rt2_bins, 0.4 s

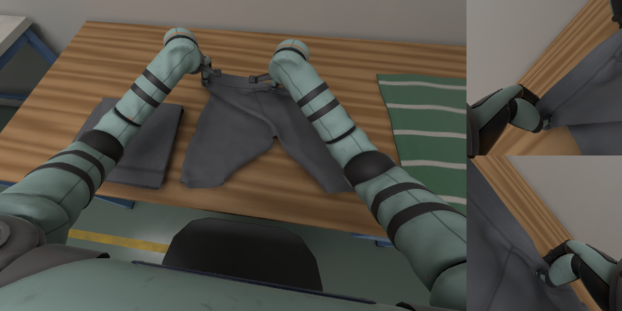R 622 -47 828, 0 -3 -100, 100 0 0, 0, tips 14 37 102, 17 50 105, 3 46 104. L 619 172 839, 0 0 -100, -100 0 0, 0, tips 13 -36 102, 15 -50 105, 3 -48 104. Base. Head 8 55. Camera 152 11 1301, 41 8 -91, 14 -99 -2

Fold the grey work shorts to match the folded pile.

0 126 131 126 132 127 128 255 128 128 128 128 128 128 128 128 128 126 131 126 128 128 128 255 128 128 128 128 128 128 128 128 128 128 128 128 128 128
